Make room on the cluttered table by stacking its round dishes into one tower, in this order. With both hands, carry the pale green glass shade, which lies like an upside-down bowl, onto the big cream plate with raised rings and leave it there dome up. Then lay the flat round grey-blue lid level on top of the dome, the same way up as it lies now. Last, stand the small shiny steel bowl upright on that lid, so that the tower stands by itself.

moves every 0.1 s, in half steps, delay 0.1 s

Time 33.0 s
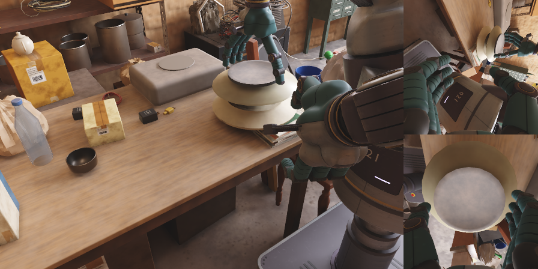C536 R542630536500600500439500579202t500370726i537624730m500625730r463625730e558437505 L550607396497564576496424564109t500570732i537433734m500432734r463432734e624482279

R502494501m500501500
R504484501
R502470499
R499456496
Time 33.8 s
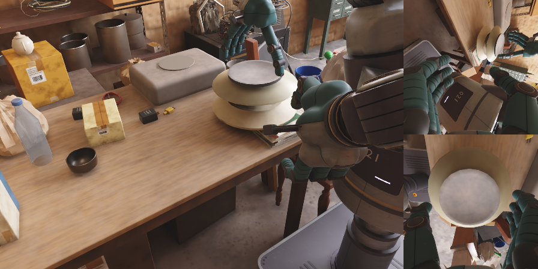C536 R541620535499600500439500579202t500372727i537625730m500625730r463625730e575431505 L550607396497564577496423564109t500570732i537433734m500432734r463432734e624482279

R422470461501510502500t500511503i500487503m500488503r500487503
R406486450501510504500i500489501m500490501r500490501
R399492446501510504500t500502500i500489500m500488500r500489500 L501498498
R401492446498510506500t500503500i500490500m500489500r500488500
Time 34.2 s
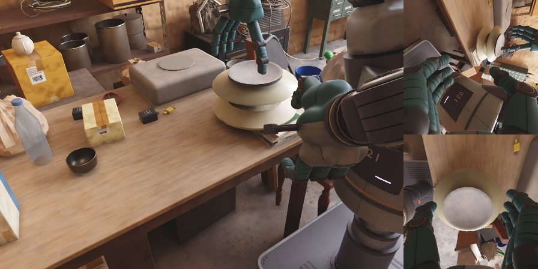C536 R526614527498600501445498584197t500385732i537609735m500610735r463610735e578430504 L550607397497564576496424564109t500570732i537433734m500432734r463432734e624482279

R404492445497512510500t500507500i500489500m500489500r500488500
R405492445499514512500t500511500i500489500m500489500r500488500
R403494447500516513500t500511500i500490500m500489500r500489500 L504496499502500501500
R404498445500520515500t500510500i500489500m500489500r500488500
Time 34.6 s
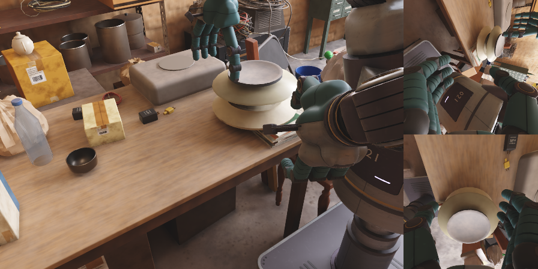C536 R504614517494600502454496589176t500391732i537596735m500596735r463596735e566431499 L550607397497565576496424564109t500570732i537433734m500432734r463432734e624481280

R402502444499524516500t500510500i500489500m500489500r500488500
R405504447501526519500t500510500i500489500m500489500r500488500
R409506448502528521500t500510500i500490500m500490500r500495500
R415508450502532523500t500510500i500496500m500495500r500495500
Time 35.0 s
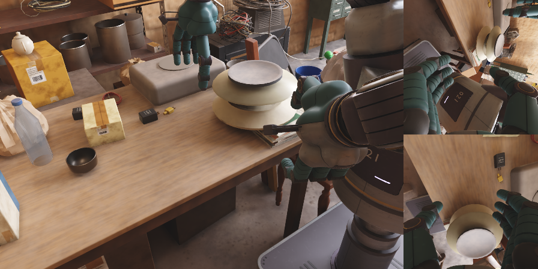C536 R483615506487599505471492595150t500403732i537582735m500582735r463581735e553434490 L550607396497564577496423564109t500570732i537433734m500432734r463432734e624482279

R422510454502534523500t500511500i500496500m500497500
R427512458502532523500t500512500
R429514458502532523500t500501500i500499500
R431514459503532524500t500502500i500497500m500497500r500497500
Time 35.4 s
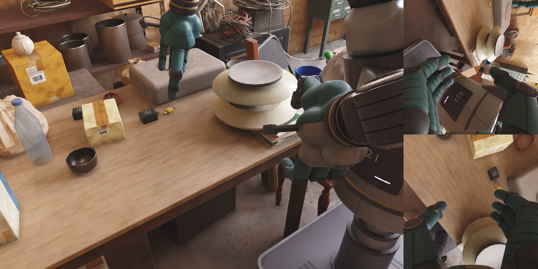C536 R465618496475596511496488599133t500415732i537577735m500577735r463577735e542437473 L550607396497564577496423564109t500570732i537433734m500432734r463432734e624482279

R431512459504532522500t500502500i500499500m500499500r500499500
R431512459504532522500i500500499
R429512458504532522500t500507500i500498500m500498500r500498500
R429514458504532522500t500504500i500501500m500501500r500501500
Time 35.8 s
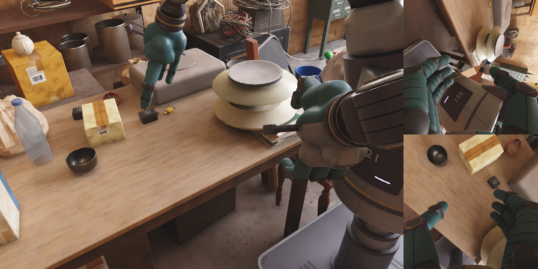C536 R450621488465592520522488597130t500417732i537575735m500575735r463575735e532444450 L550607396497564577496423564109t500570732i537433734m500432734r463432734e624482279

R427514456504532522500
R429516458505532520500i500501500
R429518458503532520500
R426520460503530520500
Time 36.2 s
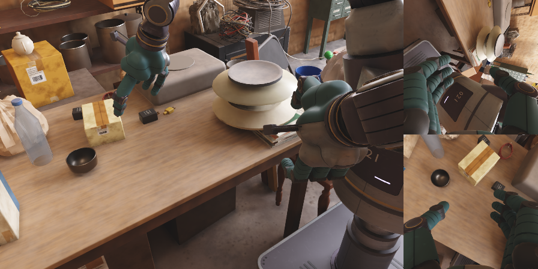C536 R434625480460586531547491588126t500421732i537576735m500576735r463575735e525458422 L550607396497564577496423564109t500570732i537433734m500432734r463432734e624482279

R421528456501526517500
R415536455502524513500e478626396
R413546454499520510500e473626421
R415554456496516507500e468622447
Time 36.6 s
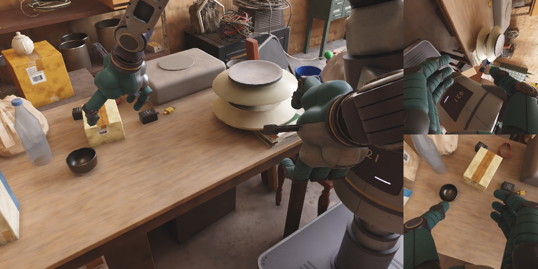C536 R417631471459582540566496575127t500421732i537576735m500576735r463576735e521480398 L550607396497564577497423564109t500570732i537433734m500432734r463432734e624481279

R420558460495510503500e462612474
R427558464494506500500e456596500
R438552471492502500500
R450544479492498500500
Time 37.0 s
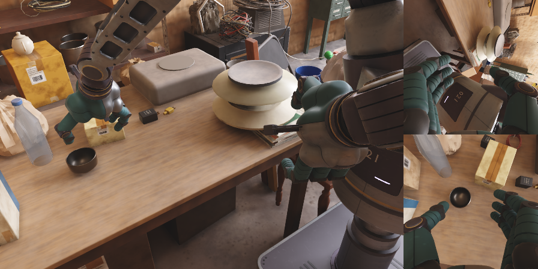C536 R400643462464583543574498567127t500421732i537576735m500576735r463576735e514504390 L550607396497564577496423564109t500570732i537433734m500432734r463432734e624481279

R467530486492496500500
R479518492
R490508497
R498502499498498501500
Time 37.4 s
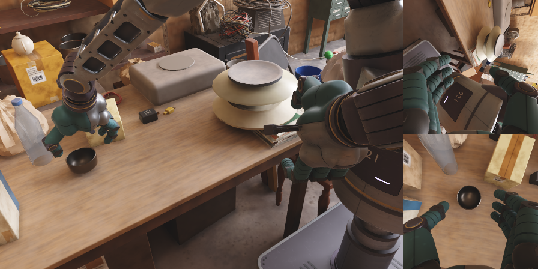C536 R392651458466585539574499567127t500421732i537576735m500576735r463576735e509513394 L550607396497564577496423564109t500570732i537433734m500432734r463432734e624482279

hold
hold
hold
hold
